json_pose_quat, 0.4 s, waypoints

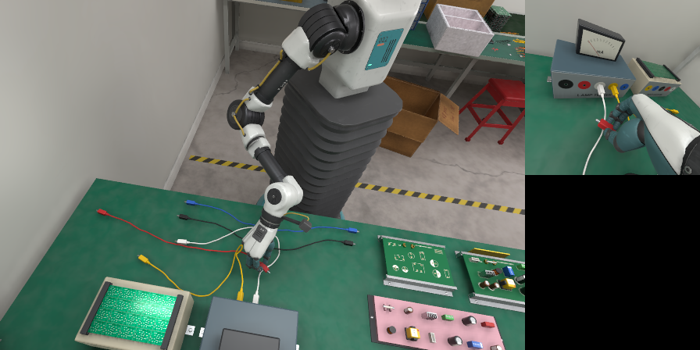R 344 -466 68, 22 5 -97, 35 -94 3, 6, tips 18 39 123, 22 62 126, 4 58 125, -10 43 56, -22 42 51. Base. Camera 588 -650 870, -53 32 -78, 42 90 8
{"arm": {"position": [0.344, -0.466, 0.068], "rotation": [0.005, -0.977, -0.178, -0.114], "gripper": 0.006, "thumb": [0.018, 0.039, 0.123], "index": [0.022, 0.062, 0.126], "middle": [0.004, 0.058, 0.125], "ring": [-0.010, 0.043, 0.056], "little": [-0.022, 0.042, 0.051]}, "base": [0.000, 0.000, 0.000]}

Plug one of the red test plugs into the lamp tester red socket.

{"arm": {"position": [0.364, -0.463, 0.080], "rotation": [-0.009, -0.994, -0.012, -0.111], "gripper": 0.000, "thumb": [0.019, 0.064, 0.111], "index": [0.022, 0.045, 0.120], "middle": [0.005, 0.045, 0.119], "little": [-0.021, 0.042, 0.051]}}
